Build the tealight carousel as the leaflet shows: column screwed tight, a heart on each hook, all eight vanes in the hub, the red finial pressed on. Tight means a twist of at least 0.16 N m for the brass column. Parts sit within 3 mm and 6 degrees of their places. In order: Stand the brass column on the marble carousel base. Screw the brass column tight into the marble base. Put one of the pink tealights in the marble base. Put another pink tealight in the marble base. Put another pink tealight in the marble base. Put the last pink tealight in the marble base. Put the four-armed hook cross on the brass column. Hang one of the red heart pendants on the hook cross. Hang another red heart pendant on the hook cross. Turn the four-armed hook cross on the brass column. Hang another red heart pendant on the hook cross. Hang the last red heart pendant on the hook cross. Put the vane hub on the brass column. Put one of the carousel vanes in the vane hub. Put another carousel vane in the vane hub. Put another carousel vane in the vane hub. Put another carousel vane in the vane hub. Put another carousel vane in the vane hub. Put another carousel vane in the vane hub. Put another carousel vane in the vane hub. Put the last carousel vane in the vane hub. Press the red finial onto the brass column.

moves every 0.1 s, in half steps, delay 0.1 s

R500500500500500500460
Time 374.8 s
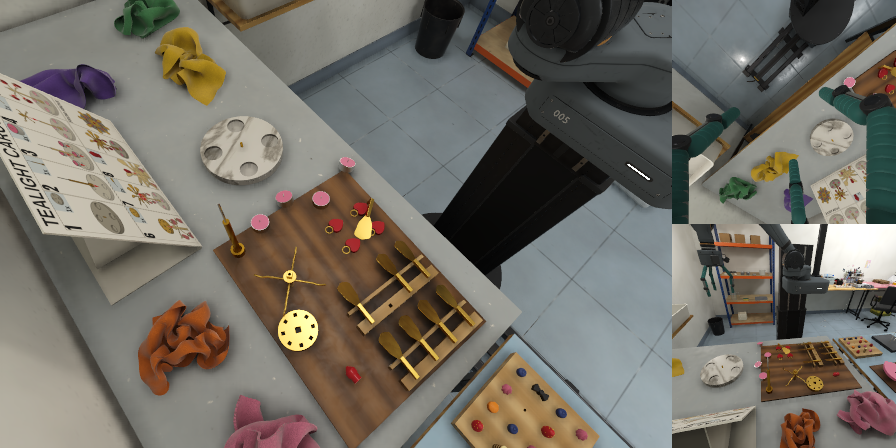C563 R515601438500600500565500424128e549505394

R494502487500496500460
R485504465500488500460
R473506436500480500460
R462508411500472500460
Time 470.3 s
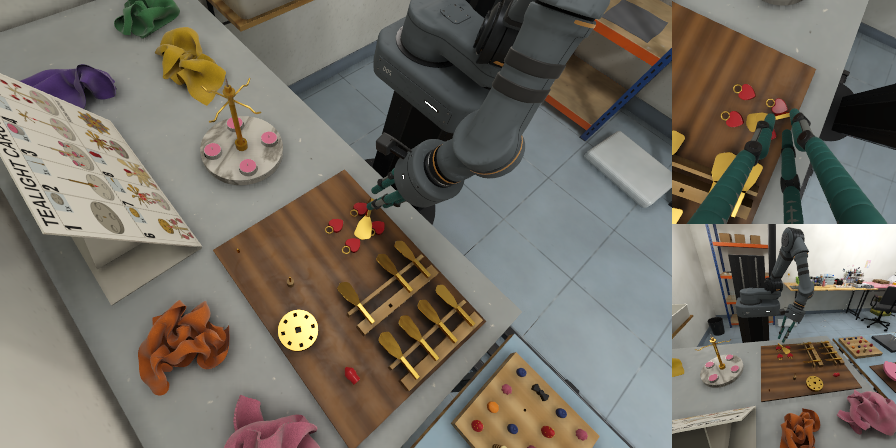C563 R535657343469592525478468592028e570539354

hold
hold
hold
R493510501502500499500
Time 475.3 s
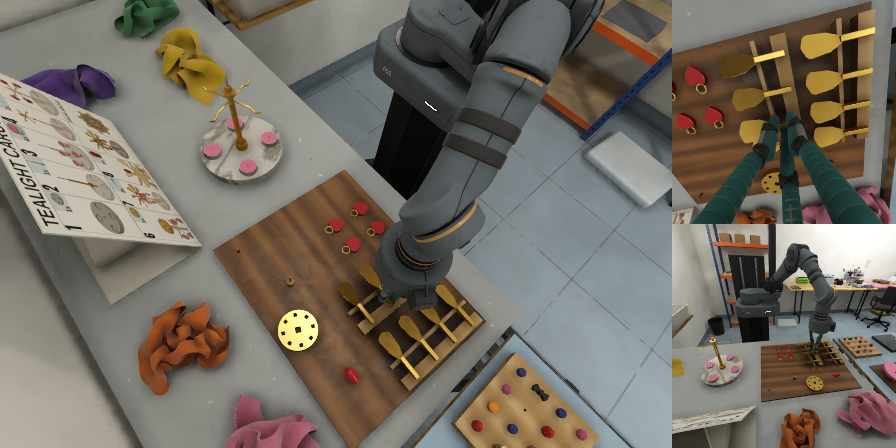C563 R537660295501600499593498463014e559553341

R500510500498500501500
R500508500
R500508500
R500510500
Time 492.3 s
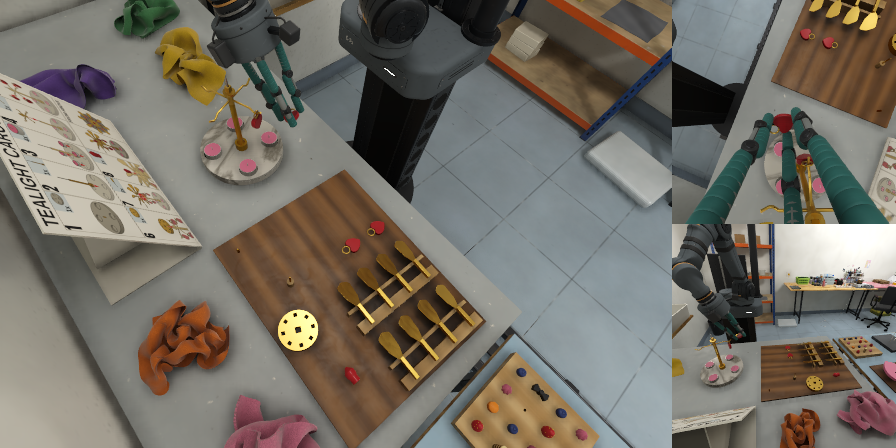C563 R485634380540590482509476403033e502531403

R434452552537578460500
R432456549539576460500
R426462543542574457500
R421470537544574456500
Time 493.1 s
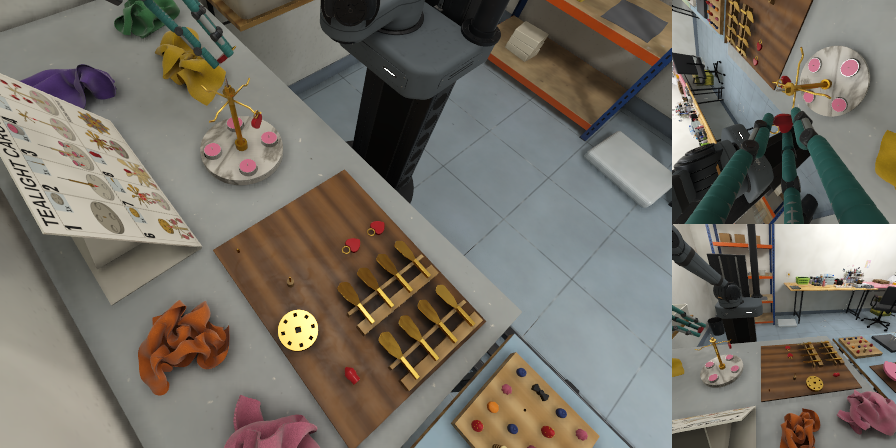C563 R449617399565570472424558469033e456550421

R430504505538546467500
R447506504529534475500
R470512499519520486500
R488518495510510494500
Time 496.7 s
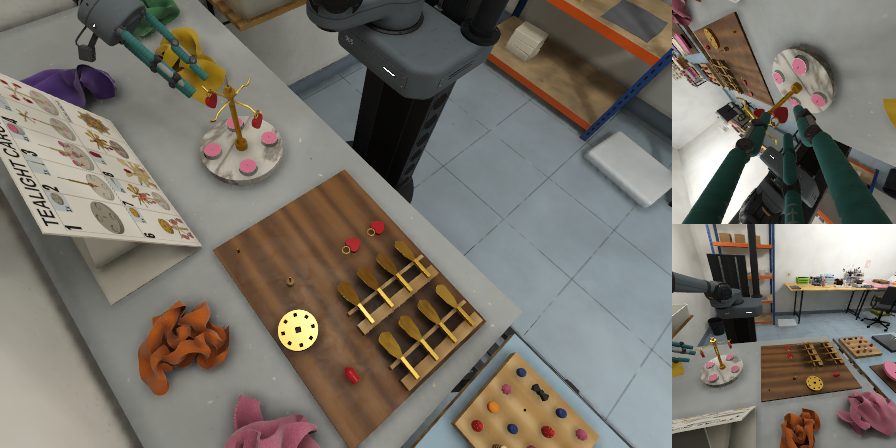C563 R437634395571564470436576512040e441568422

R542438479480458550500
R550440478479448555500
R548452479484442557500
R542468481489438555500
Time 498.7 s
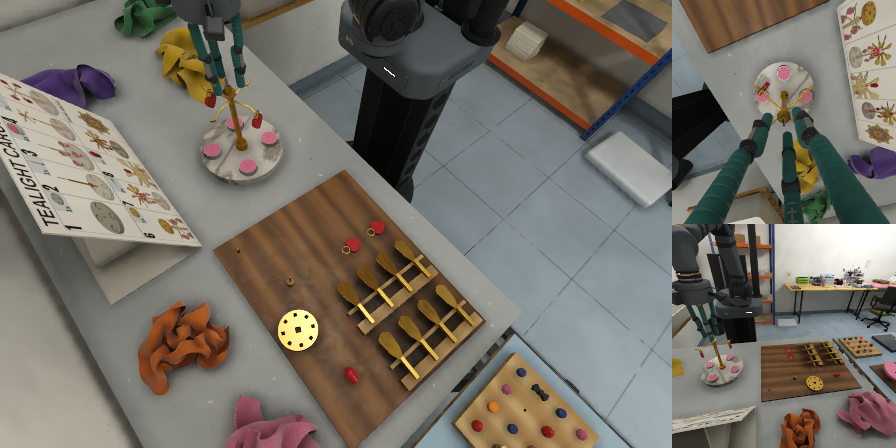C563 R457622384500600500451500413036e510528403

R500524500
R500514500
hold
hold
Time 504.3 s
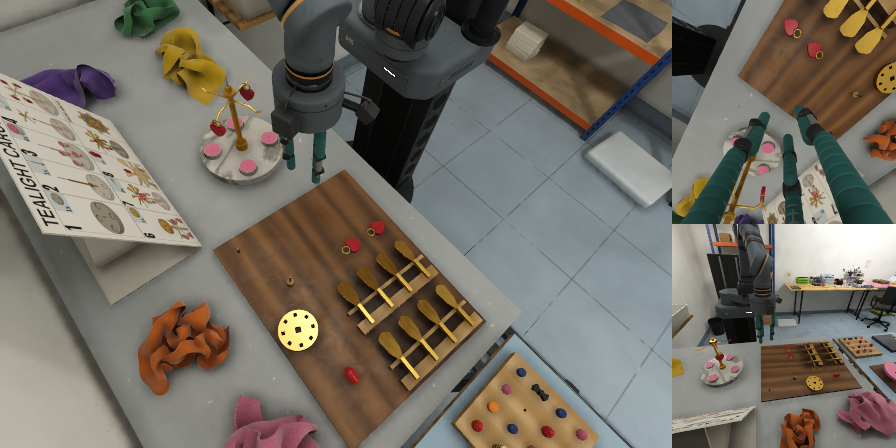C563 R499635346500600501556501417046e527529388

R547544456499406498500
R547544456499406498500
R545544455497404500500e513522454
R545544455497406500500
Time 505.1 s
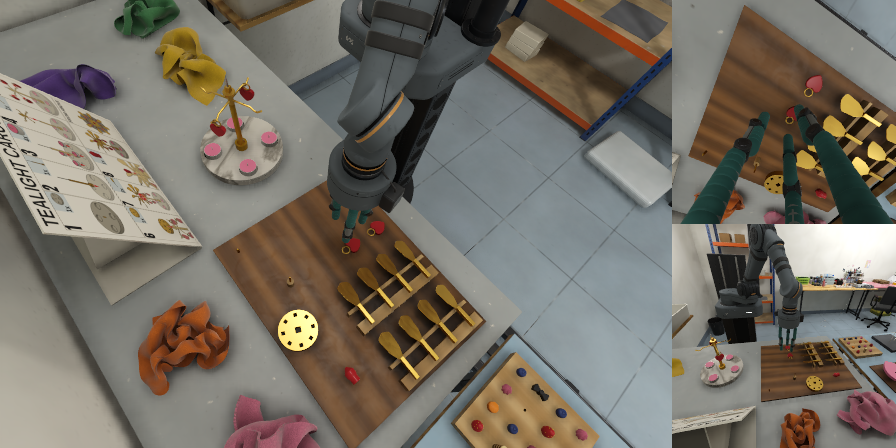C563 R520657326500600501587499549046e531540365

R518536484497466500500
R506530495499486498500
R502518499
hold
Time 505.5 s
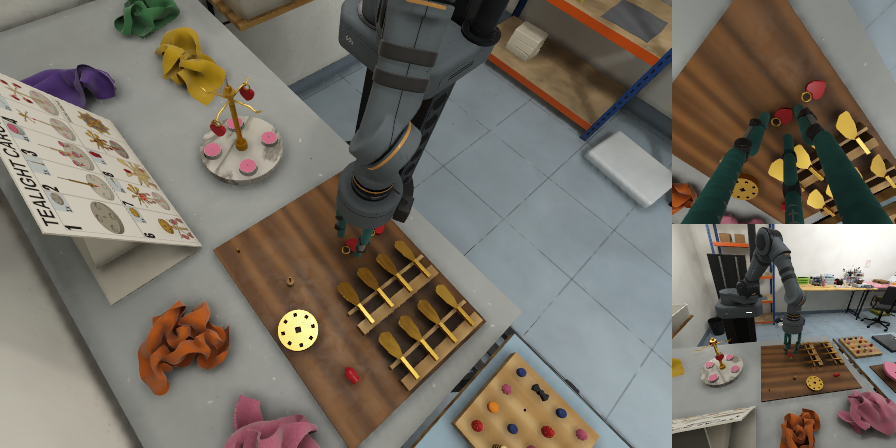C563 R522663324500600501578499563046e531543361

R500498500
hold
hold
hold
R500514500500502500500
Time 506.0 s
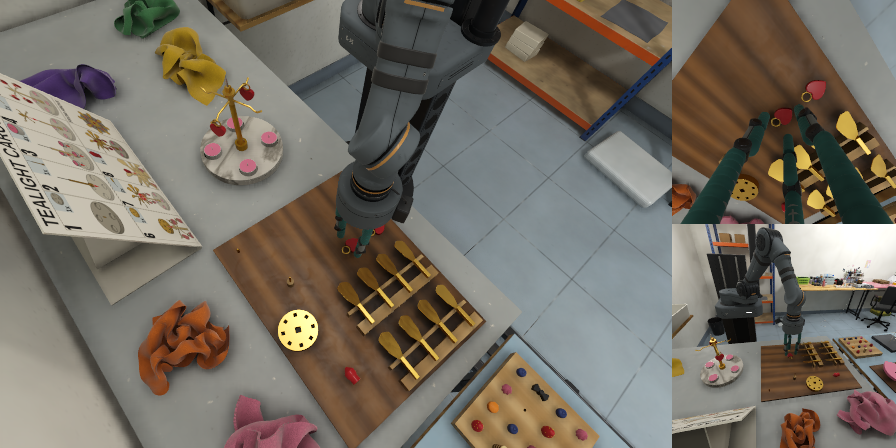C563 R522663324501600500578499563046e531543361

R500528500500504500500
R500532500
R500524500
R501512502498500501500
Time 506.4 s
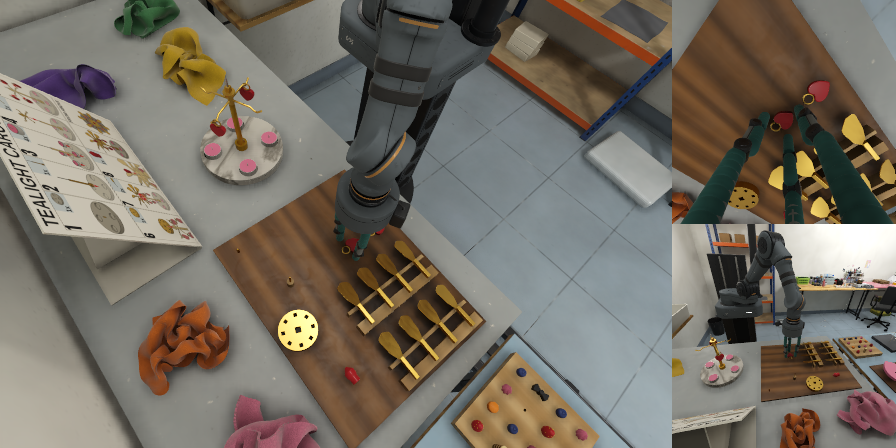C563 R522668324501600500579499561046e530546358

R501504502
hold
hold
R500500500500500500479
hold
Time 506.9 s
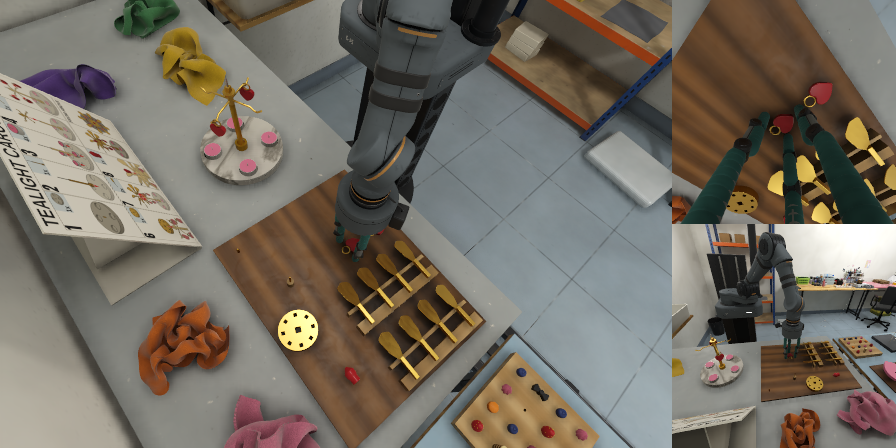C563 R522670324500600500579500561046e530547358

hold
hold
hold
hold
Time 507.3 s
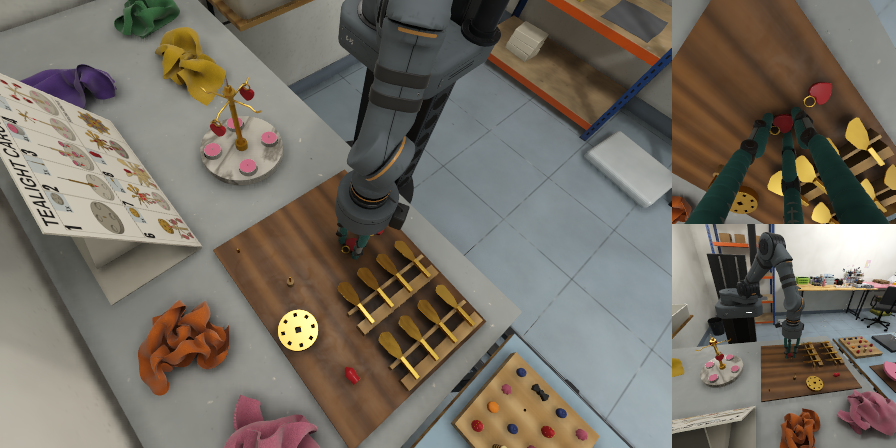C563 R522670324500600500579500561035e530547358

hold
hold
hold
hold
R494482505503504503500
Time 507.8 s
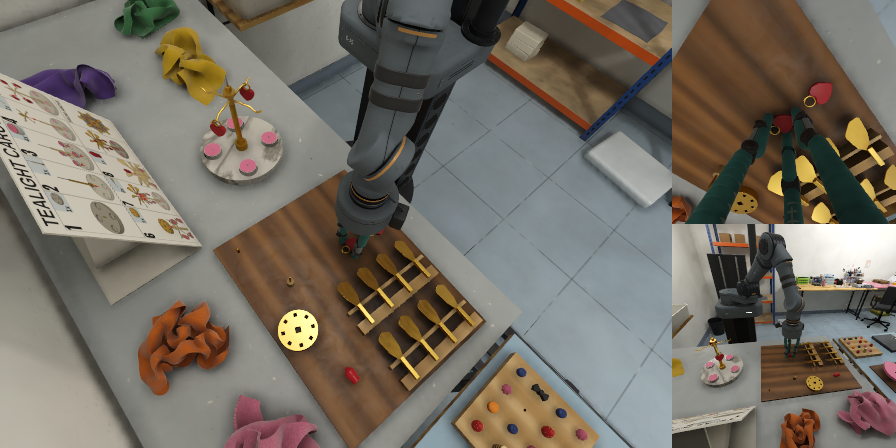C563 R522670324500600500579500561034e530547358

R483460515504512507500
R465444536509526519500
R449436558511538530500
R436428570510546539500
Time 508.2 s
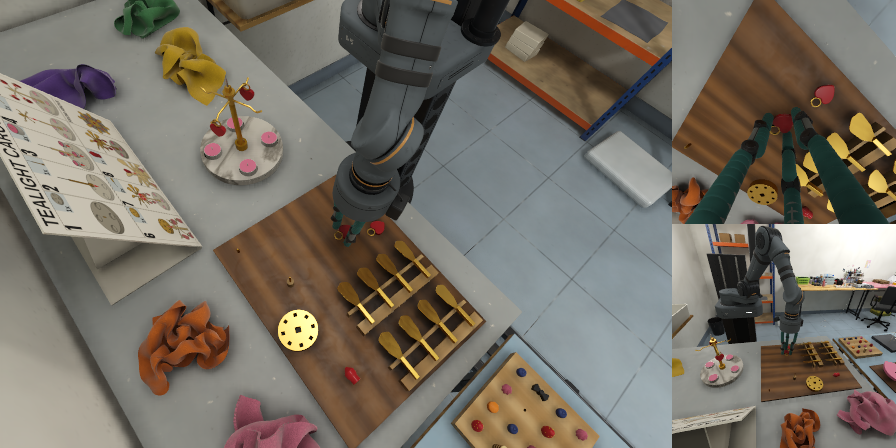C563 R515658332488599505589509546034e534540366

R431424573510550542500
R430422572507550544500
R429420573505548549500
R430418575501546550500
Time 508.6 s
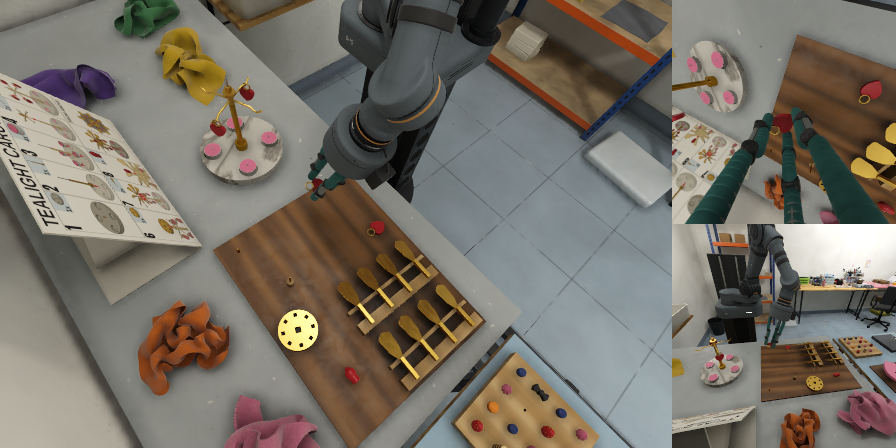C563 R502643345465592516593533516034e538534374

R431420573497546551500
R436424570495542549500
R441430563494536548500e520494523
R451444551495528539500e516496515
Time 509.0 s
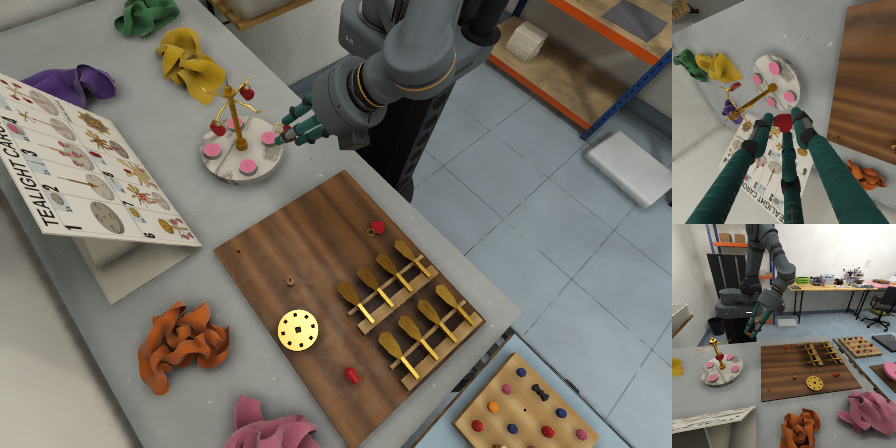C563 R487626361442577528576563486034e542530383

R463458540495520531500
R476484527496512520500
R486504518498506510500
R495508510
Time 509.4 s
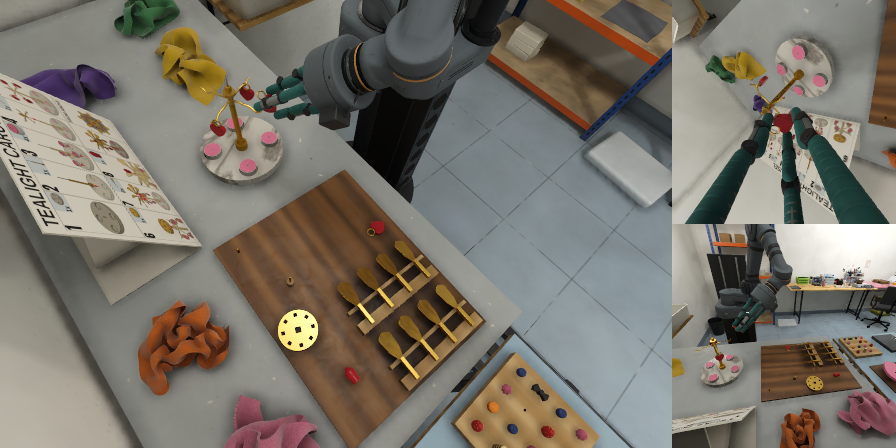C563 R480619369432566533560575473034e544529386

R498504504
hold
hold
hold
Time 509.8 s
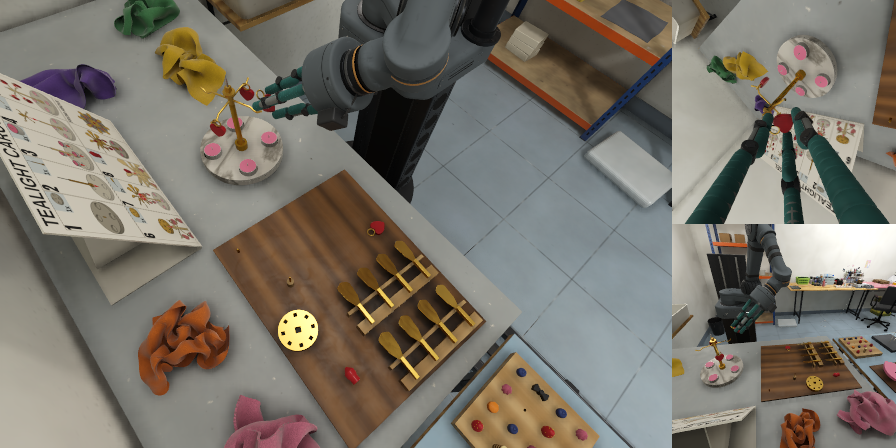C563 R480620369432565533559576473034e543529385

R502522506501498502500
R503544513
R506554516500496500500
R506554516499494498500
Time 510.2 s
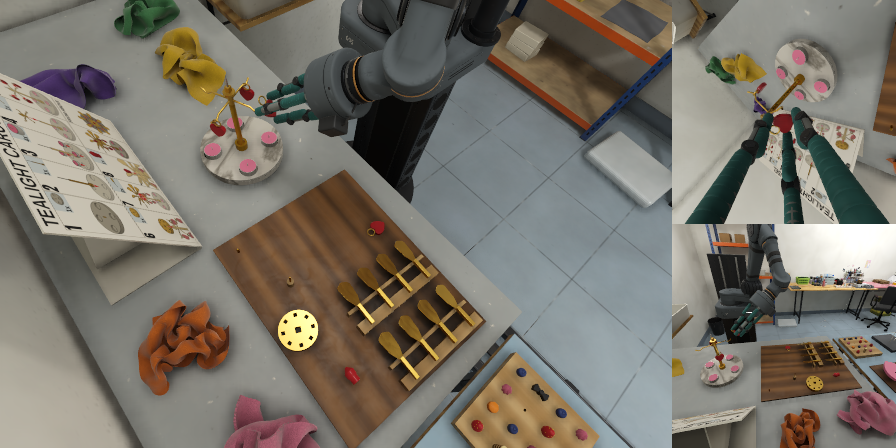C563 R480626371431564533559577474034e543531382

R496542514
R488528511
R482520510
R481516509
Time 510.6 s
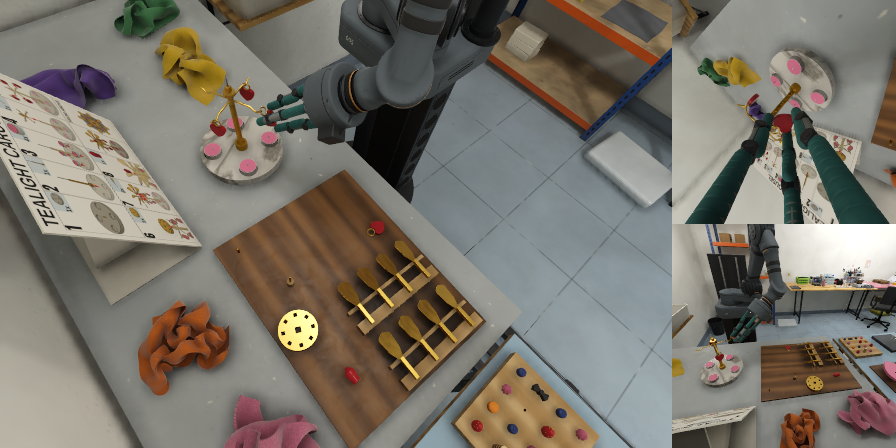C563 R479635374430565531560576475034e540534377

R487514506
R491512505
hold
R498502501500500500512
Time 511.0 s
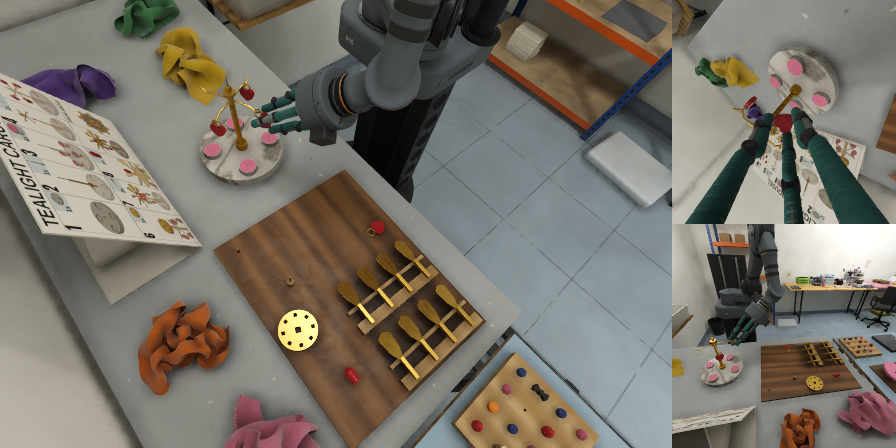C563 R476638376430565531560576475034e537535375

hold
hold
hold
hold
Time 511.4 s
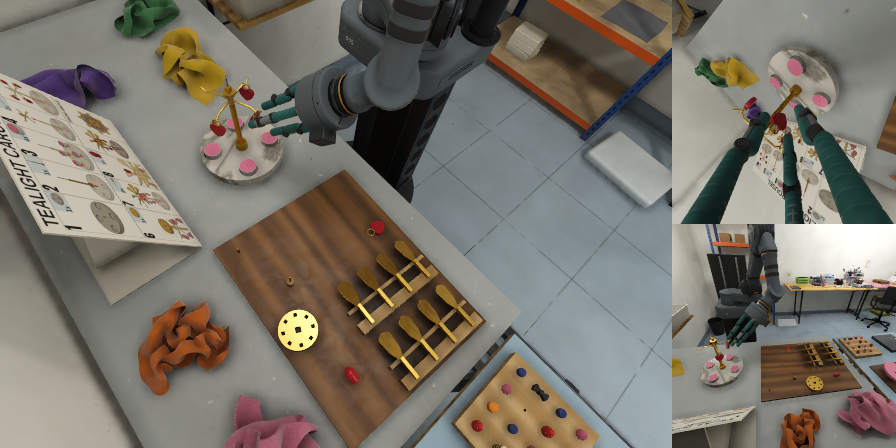C563 R476638376430565531560576475046e536535374

hold
hold
hold
R515486492
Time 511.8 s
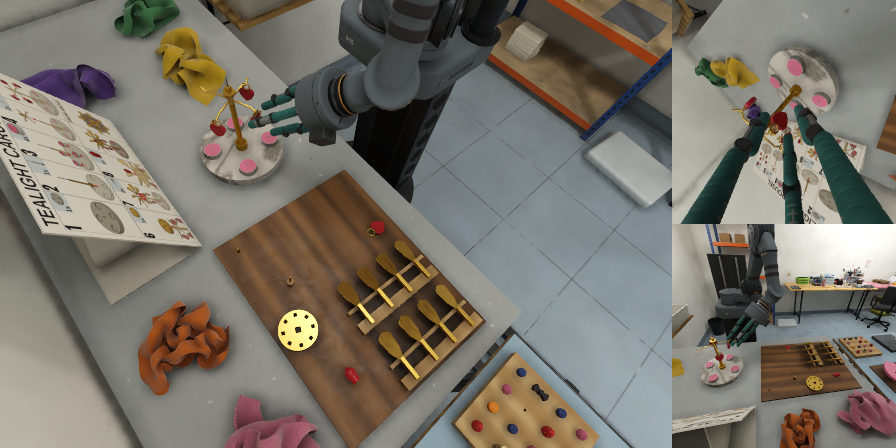C563 R476638376430565531560576475046e536535374

R534474484500498497500
R553478472504490486500
R567490458509482474500
R582506442513472460500
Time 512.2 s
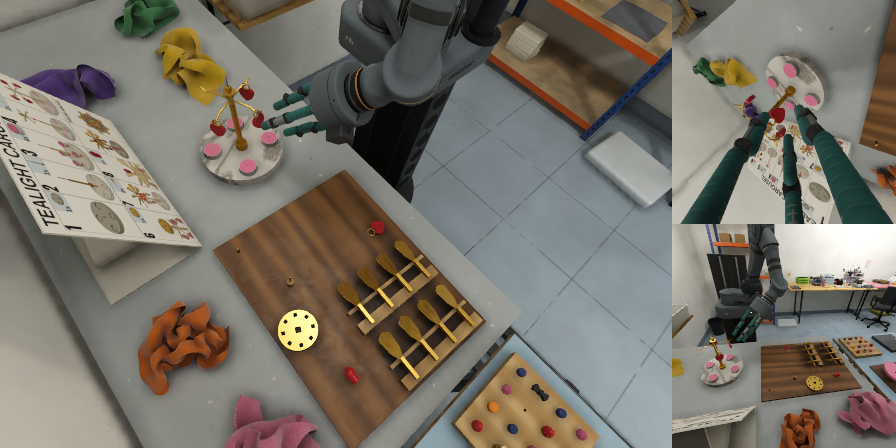C563 R484634371434569529566572480046e542532379

R595524432513462448500
R598540430511456445500
R597552431506452447500
R594558434503450449500
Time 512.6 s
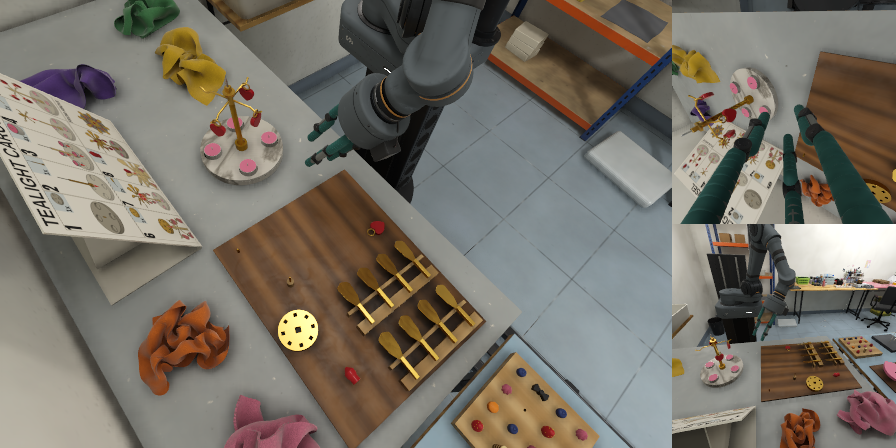C563 R505640357455587520589544509046e546531382

R594558434499450450500
R594556431495448451500
R589554435492450454500
R573550447488458462500
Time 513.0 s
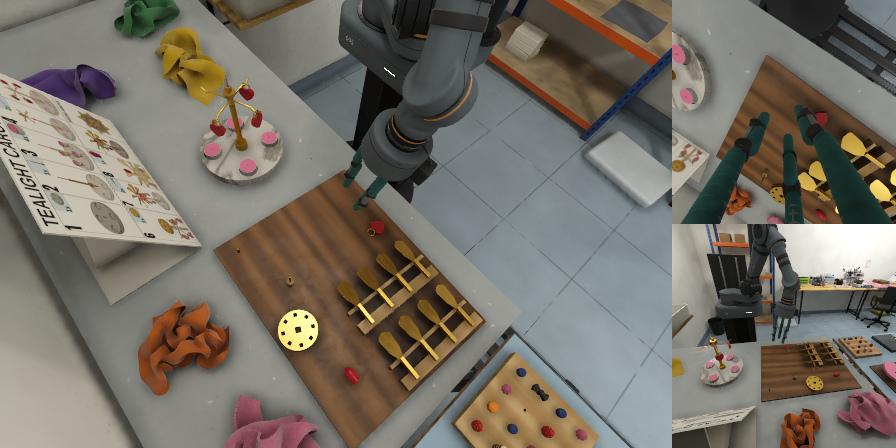C563 R529654341486599506587509549046e544534373

R552546459489468472500
R530538479493482483500
R512532489
R503518497
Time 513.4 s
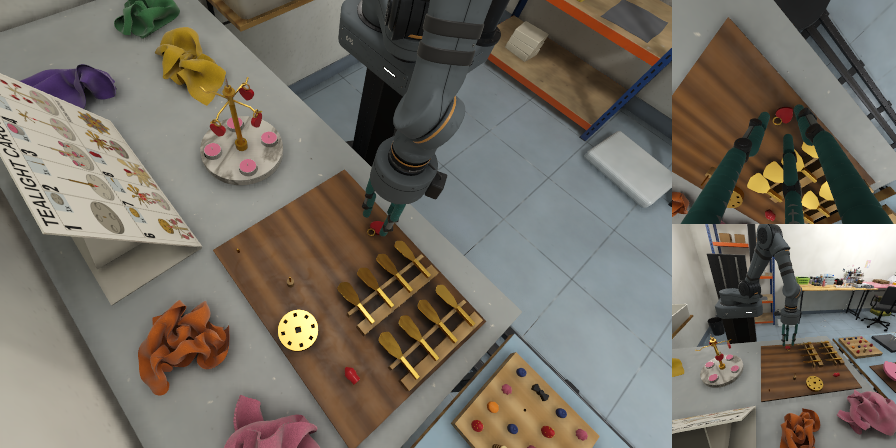C563 R536661335499600501579501561046e541537368

R500506500
hold
hold
hold
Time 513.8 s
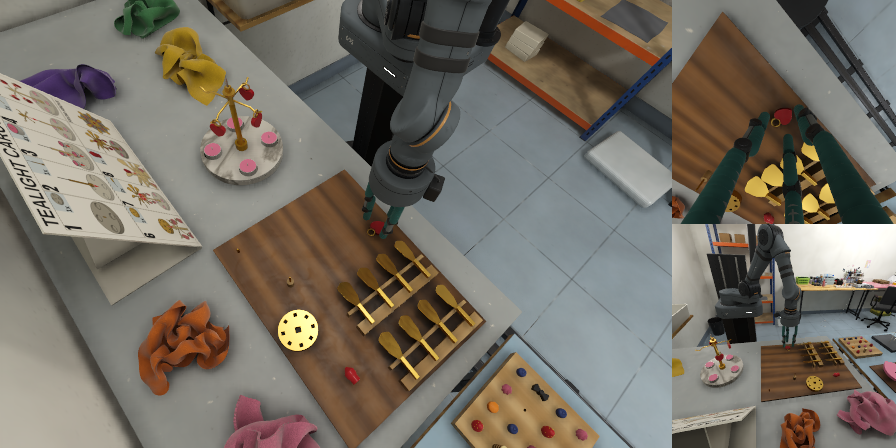C563 R536663335499600500579501561046e541538366

R500514500
R500528500502502499500
R500532500
R499526498500502500500
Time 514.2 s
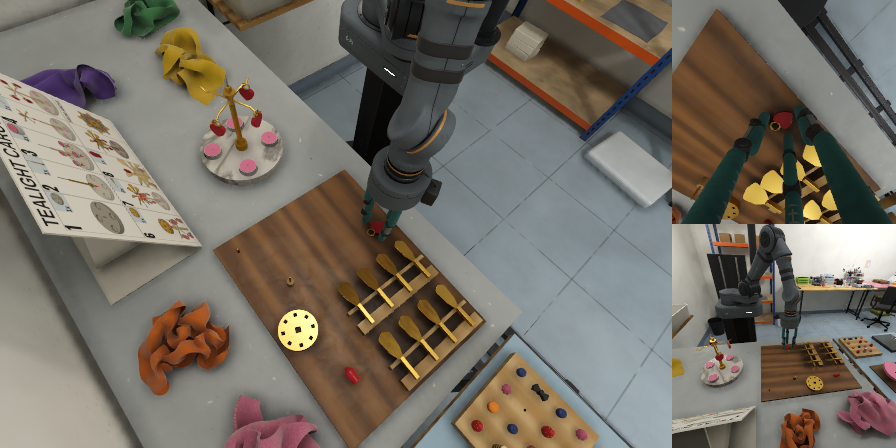C563 R536668335500600501579499561046e540541362

R500514500
hold
hold
hold
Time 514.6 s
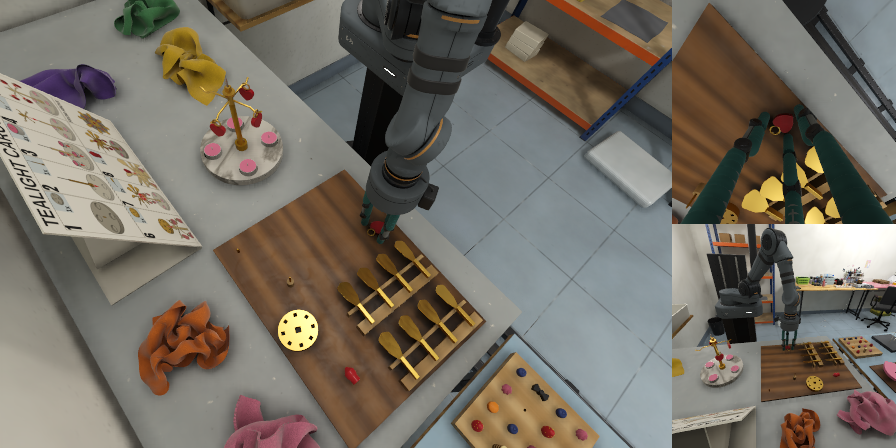C563 R536670335500600500580500560046e540543361

R500500500500500500480
hold
hold
hold
hold
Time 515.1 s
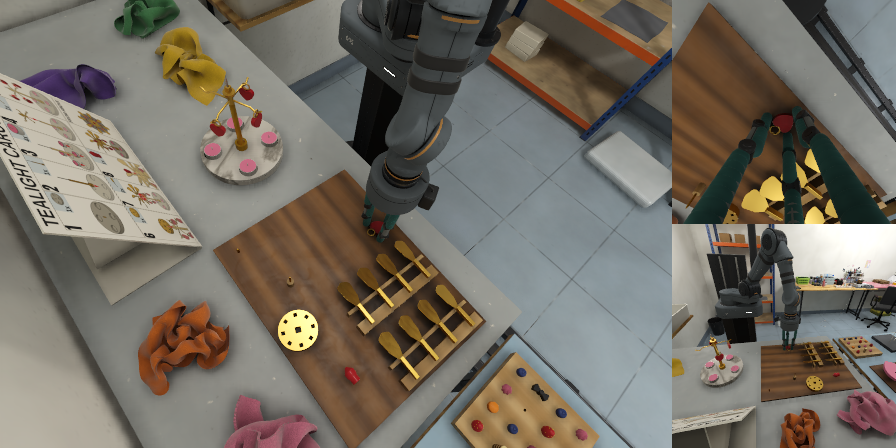C563 R536670335500600500580500560035e540542361

hold
hold
hold
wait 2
R494484505499508498500
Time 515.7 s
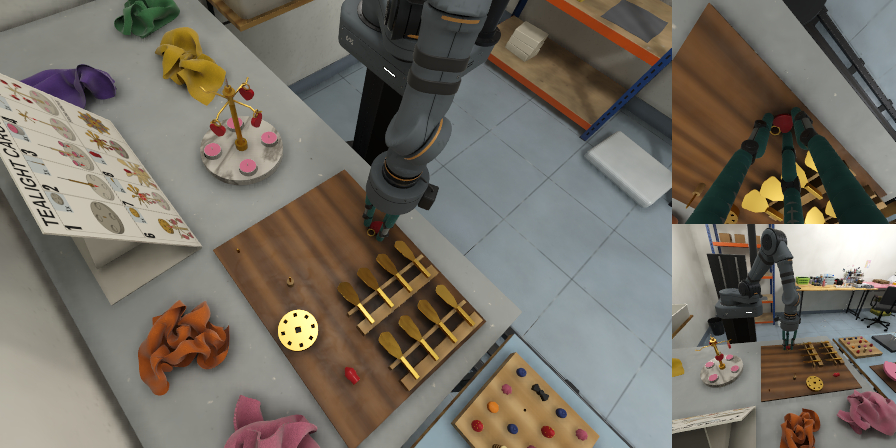C563 R536670335500600500580500560034e540542361

R483468515499522496500e491476535
R464460532498546491500
R449458545498568486500
R436456554500584482500
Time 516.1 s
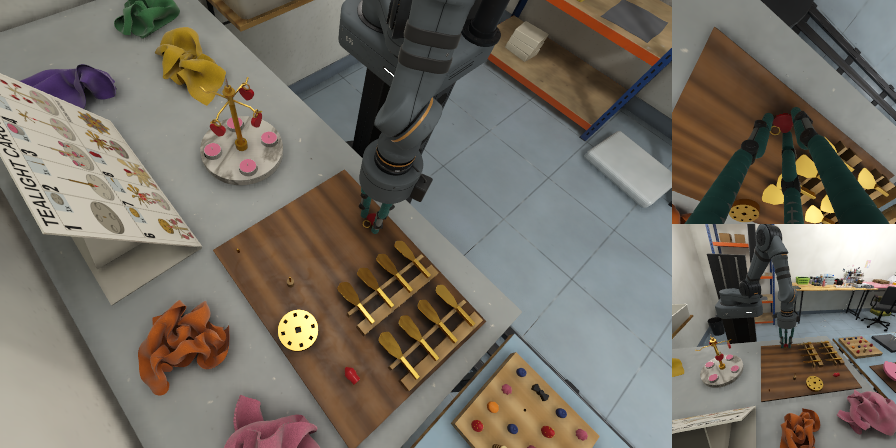C563 R532664338503600498590498544034e537538368

R430454556503590479500
R431452561506592476500
R431452561509592476500
R430452559512592474500
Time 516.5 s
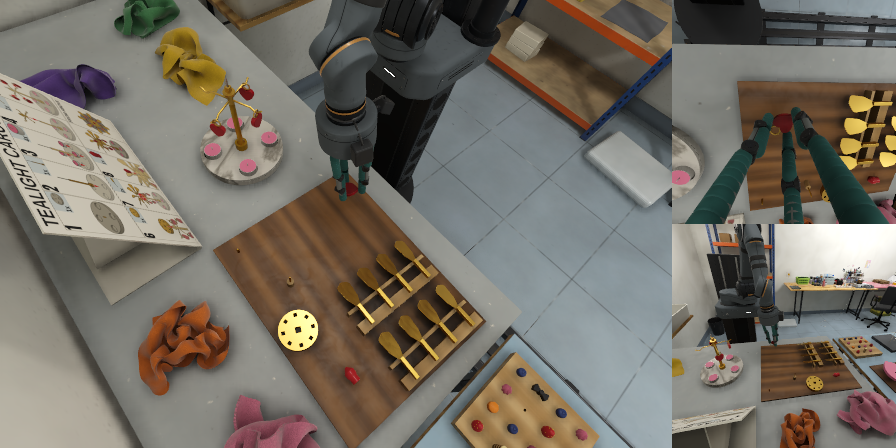C563 R517653351516598492596483478034e523531384

R430452559516590473500
R427450559519592470500
R428450561522590467500
R427450562525588468500
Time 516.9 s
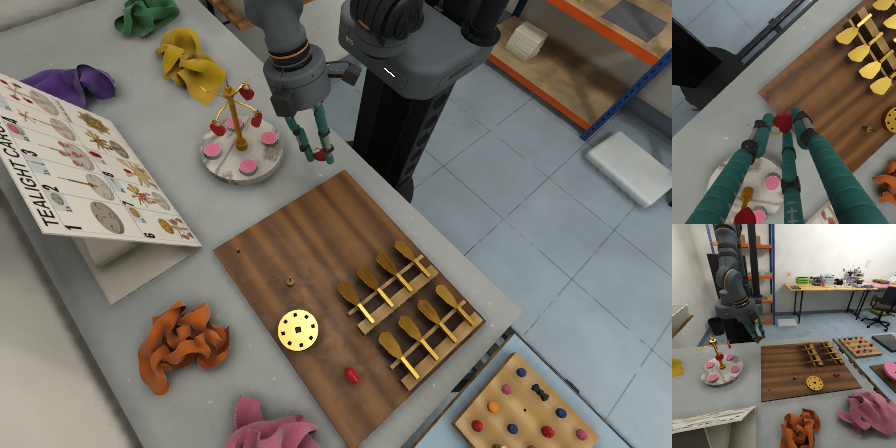C563 R501642364529595486553472420034e513528398

R427450562529586466500
R427450562532586464500
R427452562534584462500
R425454560536580463500
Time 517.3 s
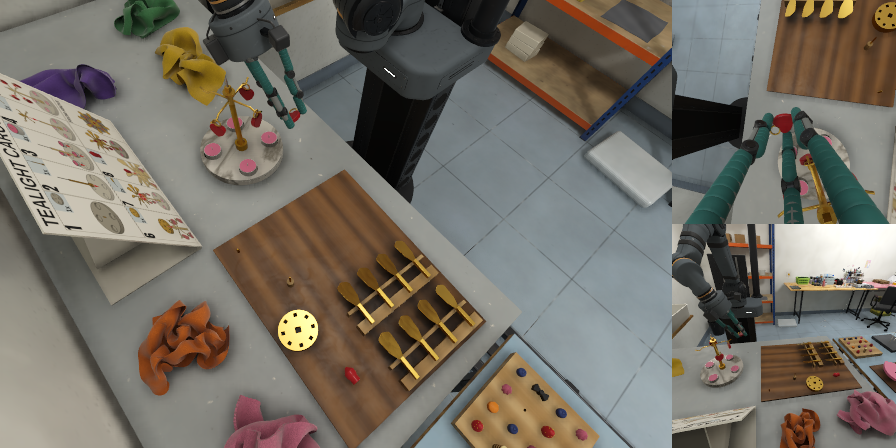C563 R485630377541589481484486402034e500528407

R423454557538580461500
R419460553542580460500
R415470545544576459500
R407480536545574458500
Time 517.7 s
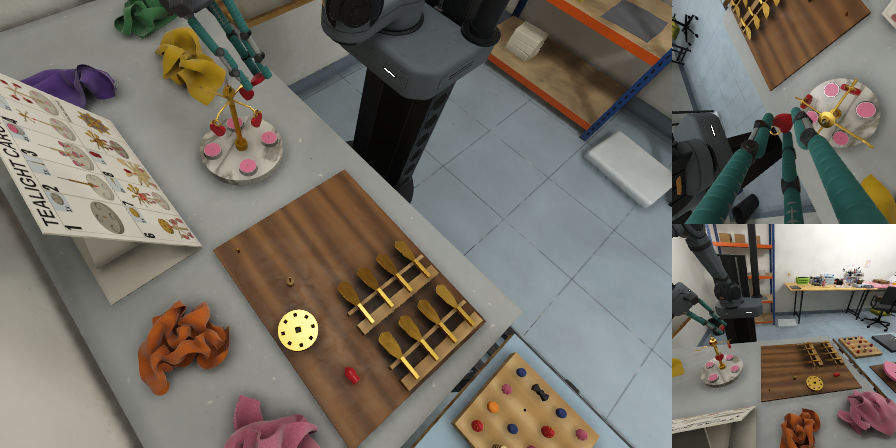C563 R468620390552582476431524431034e482532415

R402488530547572456500
R404496524548566458500
R408500520546560462500
R426504512539548469500
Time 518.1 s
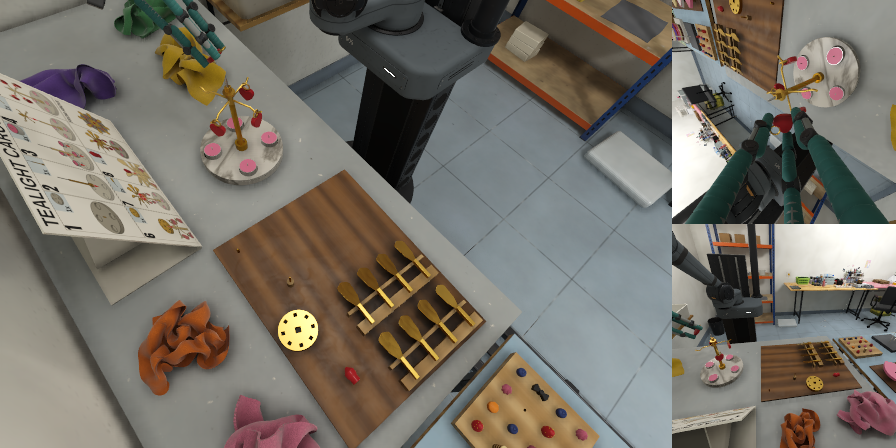C563 R447616397563572472423563490034e457546422

R443506508530538474500
R464514502520524483500
R485520498510512494500
R498514494504504499500
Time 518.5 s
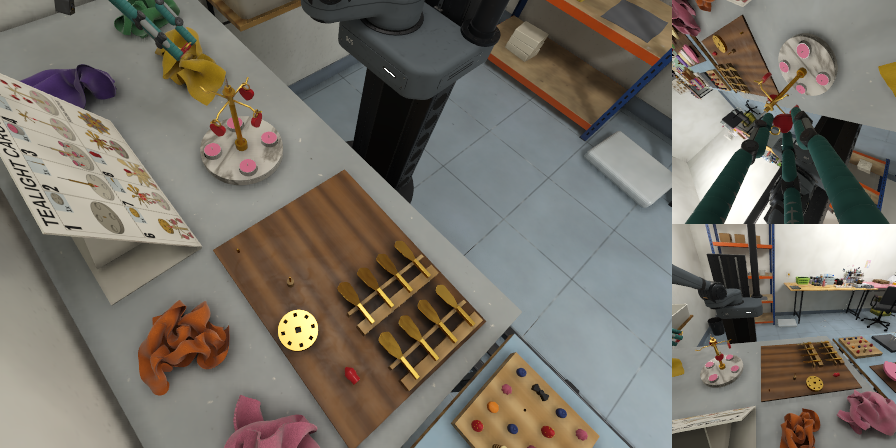C563 R435617399569566469439575526034e443560428

hold
hold
hold
R499524496502500499500
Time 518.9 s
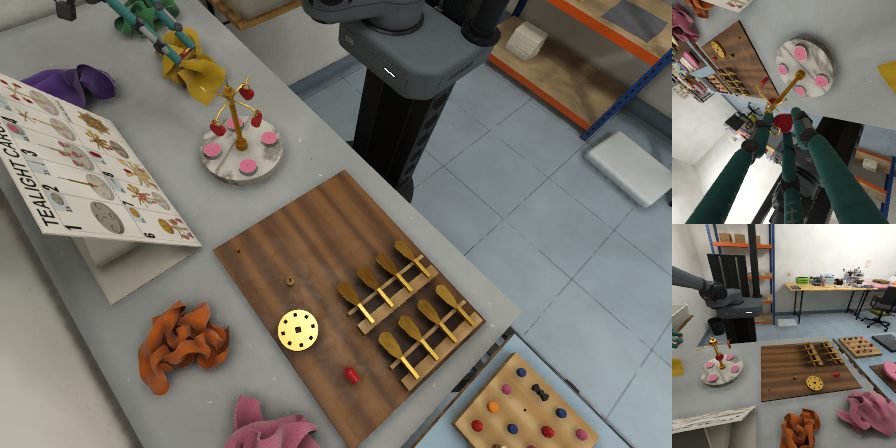C563 R434619398568566469440575528034e442561427

R499548487503500497500
R498560483
R500560484503500500500
R508546488
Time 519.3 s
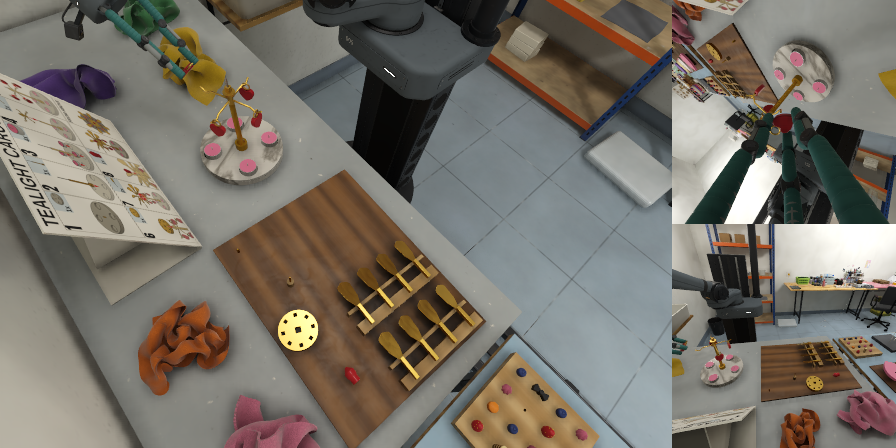C563 R434628396570565470442576529034e440566424

R514532488
R516522491
R517516493
R516514494
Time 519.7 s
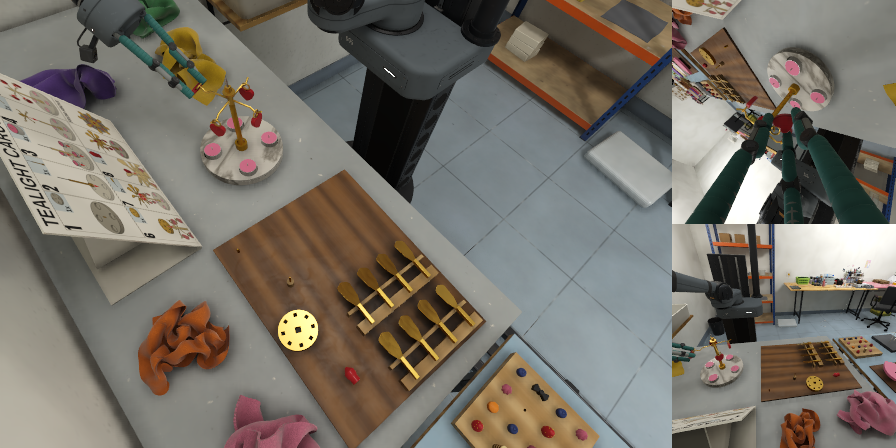C563 R437637393569566470442575530034e443569420

R512512495
hold
R500502500500500500512
hold
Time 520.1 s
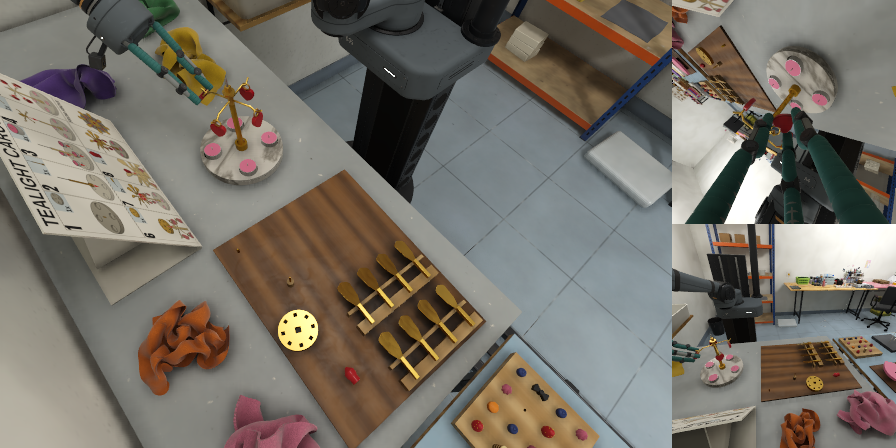C563 R439638392569566470442575530034e443568419

hold
hold
hold
hold
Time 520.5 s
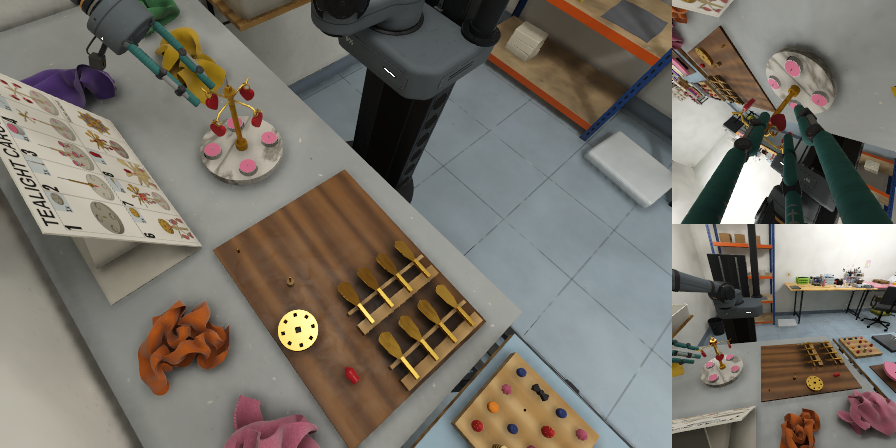C563 R439639392569566470441575530046e443569419

hold
hold
hold
hold
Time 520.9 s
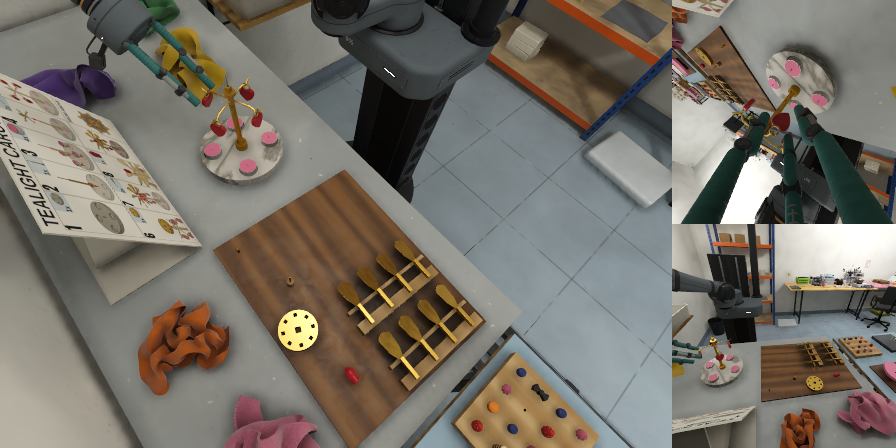C563 R439639392569566470441575530046e443568419

hold
hold
R487486506
R473472508500498503540
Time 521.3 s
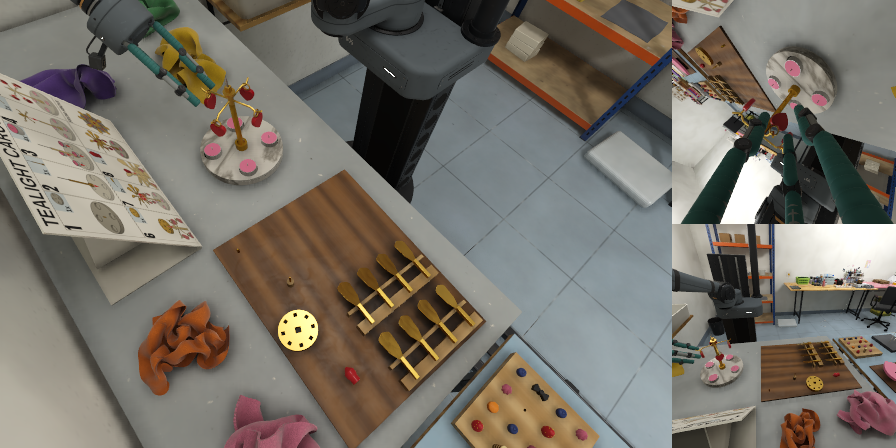C563 R439639392569566470441575530046e443568419

R471472491497494508540
R478476463490486516540
R485478428484474527536
R491480402479464537500
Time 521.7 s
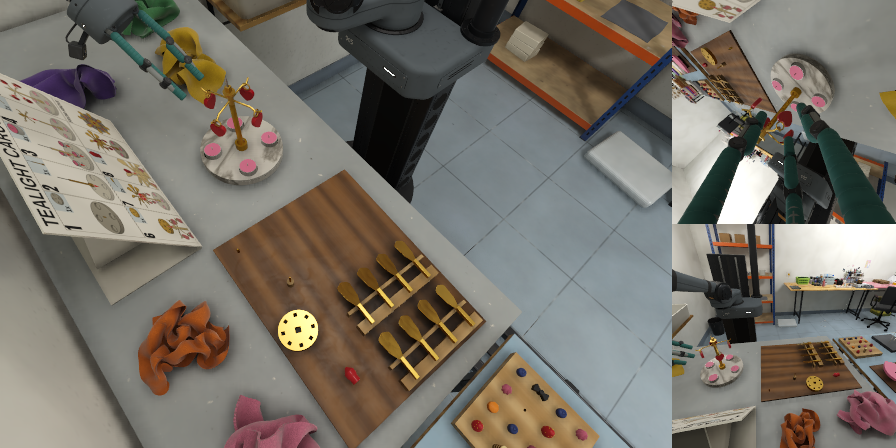C563 R433632388565571472433571521063e443567415

R503492388479458543500
R517506386480454544500
R538522392483452544500
R552534398484452543500
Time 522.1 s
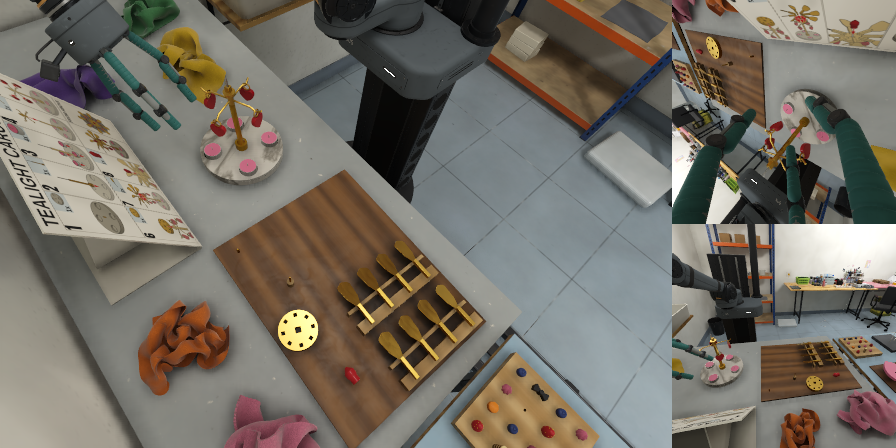C563 R435632364549585480413547485087e458560396

R559538403487450540500
R558540409492450539500
R558542409496450538500
R560540408498448537500
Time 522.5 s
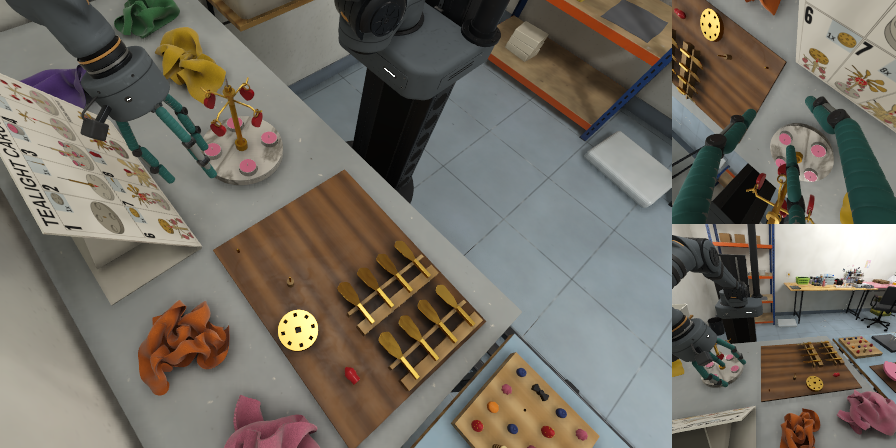C563 R446639345531594486415521452087e474555383

R557538410501448534500
R554536416504450531500
R546532425504456526500
R539526439506464522500
